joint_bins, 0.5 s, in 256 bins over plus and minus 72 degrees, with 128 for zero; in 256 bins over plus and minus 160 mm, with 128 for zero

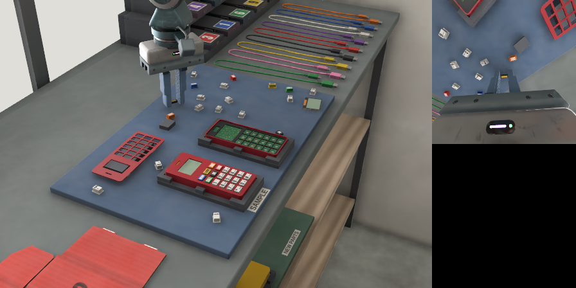R joints 7 57 14 61 -13 62 47, 726 0 33, 0 0 -100, 64 76 0, 17. Torso joints 482. Camera 302 816 556, 31 -76 -57, -92 -38 0

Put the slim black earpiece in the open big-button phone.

132 107 139 162 121 118 110 26 128
